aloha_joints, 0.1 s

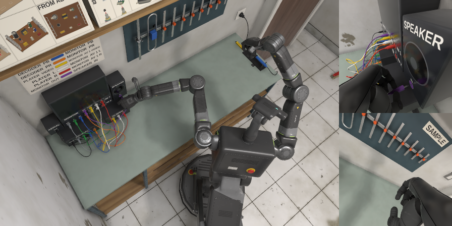R joints 150 -1 -71 45 -83 99 -155, 500 58 529, 0 0 -100, 87 50 0, 8, tips 18 31 106, 18 64 108, 7 43 74, -10 40 66, -22 39 60. L joints 112 8 92 103 -84 -40 25, 328 730 138, 38 33 -87, 66 -75 0, 1, tips 19 -35 106, 19 -57 108, 7 -45 64, -10 -43 56, -22 -41 52. Torso joints 135. Base. Camera -452 435 1604, 45 -1 -89, 11 -99 6
[1.963, 0.134, 1.613, 1.794, -1.463, -0.694, 0.437, 0.01, 0.019, -0.035, 0.106, 0.019, -0.057, 0.108, 0.007, -0.045, 0.064, -0.010, -0.043, 0.056, -0.022, -0.041, 0.052, 2.610, -0.013, -1.237, 0.781, -1.441, 1.727, -2.700, 0.08, 0.018, 0.031, 0.106, 0.018, 0.064, 0.108, 0.007, 0.043, 0.074, -0.010, 0.040, 0.066, -0.022, 0.039, 0.060, 0.135, 0.000, 0.000, 0.000]

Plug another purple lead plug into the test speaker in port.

[1.959, 0.146, 1.618, 1.775, -1.458, -0.693, 0.434, 0.00, 0.020, -0.039, 0.105, 0.020, -0.052, 0.105, 0.007, -0.045, 0.064, -0.010, -0.043, 0.056, -0.022, -0.041, 0.052, 2.610, -0.013, -1.237, 0.781, -1.441, 1.727, -2.700, 0.09, 0.018, 0.031, 0.106, 0.018, 0.064, 0.108, 0.007, 0.043, 0.074, -0.010, 0.040, 0.066, -0.021, 0.039, 0.060, 0.135, 0.000, 0.000, 0.000]
